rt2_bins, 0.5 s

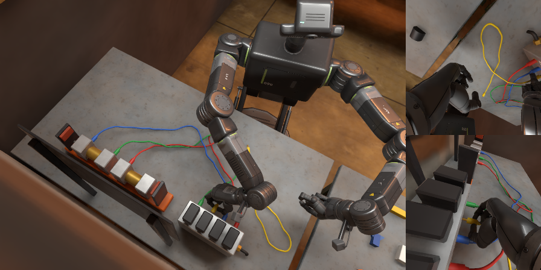R 625 -112 901, 35 -12 -93, -40 -92 -3, 2, tips 15 34 106, 18 58 108, 7 45 62, -10 44 55, -22 42 50. L 535 141 1002, -36 -86 -35, -3 -36 93, 14, tips 17 -26 107, 18 -68 108, 6 -43 74, -10 -41 66, -21 -39 60. Base. Camera 855 -111 1943, -43 -11 -90, -29 96 2

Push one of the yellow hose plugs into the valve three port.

0 129 128 128 128 128 128 255 130 137 121 130 120 121 128 128 128 128 128 128 129 128 129 128 128 128 128 128 128 217 128 128 128 128 128 128 128 128 128 128 128 128 128 128 128 128 128 128
